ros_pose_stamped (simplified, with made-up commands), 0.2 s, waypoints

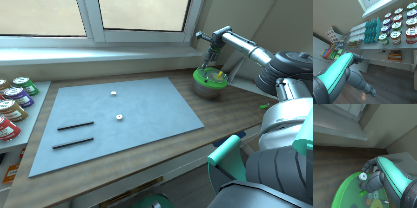R 542 -731 157, 1 -4 -100, 50 -86 4, 34, tips 15 22 125, 24 71 126, 6 71 125, -10 40 64, -21 39 59. L 389 428 212, 0 0 -100, -86 -51 0, 96, tips 15 12 123, 21 -106 124, 4 -106 125, -13 -107 122, -28 -104 102. Base. Head -35 35. Camera 160 -50 450, 54 -47 -70, -56 -82 11
right_pose: {position: {x: 0.5419, y: -0.7309, z: 0.1571}, orientation: {x: 0.966, y: 0.260, z: 0.000, w: 0.019}}
right_gripper: {position: 0.0340}
right_thumb: {thumb_x: 0.0151, thumb_y: 0.0221, thumb_z: 0.1246}
right_index: {index_x: 0.0236, index_y: 0.0713, index_z: 0.1259}
right_middle: {middle_x: 0.0060, middle_y: 0.0709, middle_z: 0.1252}
right_ring: {ring_x: -0.0097, ring_y: 0.0402, ring_z: 0.0638}
right_little: {little_x: -0.0213, little_y: 0.0390, little_z: 0.0590}
left_pose: {position: {x: 0.3888, y: 0.4284, z: 0.2122}, orientation: {x: 0.868, y: -0.497, z: 0.001, w: 0.002}}
left_gripper: {position: 0.0960}
left_thumb: {thumb_x: 0.0151, thumb_y: 0.0120, thumb_z: 0.1231}
left_index: {index_x: 0.0211, index_y: -0.1057, index_z: 0.1242}
left_middle: {middle_x: 0.0040, middle_y: -0.1062, middle_z: 0.1253}
left_ring: {ring_x: -0.0125, ring_y: -0.1069, ring_z: 0.1215}
left_little: {little_x: -0.0281, little_y: -0.1044, little_z: 0.1022}
base: {forward: 0.0000, left: 0.0000, turn_left: 0.000}
head: {pan: -0.605, tilt: 0.610}

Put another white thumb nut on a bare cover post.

right_pose: {position: {x: 0.5413, y: -0.7304, z: 0.1622}, orientation: {x: 0.966, y: 0.260, z: 0.000, w: 0.019}}
right_gripper: {position: 0.0376}
right_thumb: {thumb_x: 0.0151, thumb_y: 0.0201, thumb_z: 0.1246}
right_index: {index_x: 0.0236, index_y: 0.0733, index_z: 0.1259}
right_middle: {middle_x: 0.0060, middle_y: 0.0729, middle_z: 0.1252}
right_ring: {ring_x: -0.0097, ring_y: 0.0402, ring_z: 0.0658}
right_little: {little_x: -0.0212, little_y: 0.0390, little_z: 0.0593}
left_pose: {position: {x: 0.3888, y: 0.4285, z: 0.2122}, orientation: {x: 0.868, y: -0.497, z: 0.001, w: 0.002}}
base: {forward: 0.0000, left: 0.0001, turn_left: 0.000}
